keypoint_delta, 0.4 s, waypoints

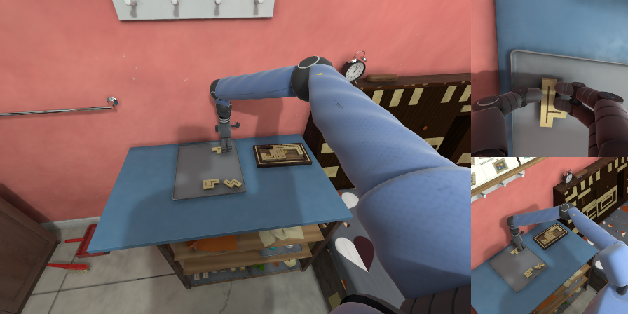R -60 712 845, -1 100 0, 20 0 -98, 17, tips 0 -22 159, 15 17 160, -15 18 160. Base. Camera 732, 0 68 73, 100 0 0

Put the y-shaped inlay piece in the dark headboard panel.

R510474498505500484495500513t500505497i500495498m500497498 B500500500
